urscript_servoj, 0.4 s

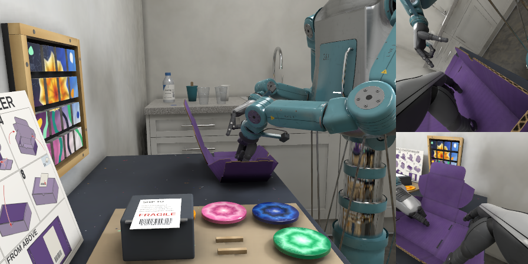R joints -18 21 0 129 33 -57 28, 357 -187 94, 8 53 -85, 99 -10 3, 71, tips 15 -12 123, 16 104 124, 6 43 74. L joints 36 19 -60 88 55 -53 -55, 418 -11 17, 28 -5 -96, 13 99 -1, 45, tips 12 -6 124, 14 -90 125, 7 -44 68. Torso joints 375. Base. Camera 690 958 322, -14 -97 -18, -99 15 -2
servoj([-0.3164, 0.3644, -0.0039, 2.2581, 0.5752, -0.9946, 0.4863]) # right
rq_move(66) # right
set_thumb([0.015, -0.012, 0.123]) # right
set_index([0.016, 0.104, 0.124]) # right
set_middle([0.006, 0.043, 0.074]) # right
servoj([0.6319, 0.3309, -1.0531, 1.5319, 0.9581, -0.9171, -0.9661]) # left
rq_move(134) # left
set_thumb([0.012, -0.006, 0.124]) # left
set_index([0.014, -0.090, 0.125]) # left
set_middle([0.007, -0.044, 0.068]) # left
set_torso([0.375])
set_base([0.000, 0.000, 0.0000])

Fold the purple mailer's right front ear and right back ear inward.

servoj([-0.4151, 0.2122, 0.0167, 2.2752, 0.3943, -0.9018, 0.6617]) # right
rq_move(68) # right
set_index([0.016, 0.105, 0.124]) # right
set_middle([0.007, 0.043, 0.073]) # right
servoj([0.6298, 0.3258, -1.0574, 1.4934, 0.9661, -0.9072, -0.9879]) # left
rq_move(135) # left
set_thumb([0.016, -0.006, 0.125]) # left
set_index([0.015, -0.088, 0.126]) # left
set_torso([0.373])
set_base([0.000, 0.000, 0.0004])
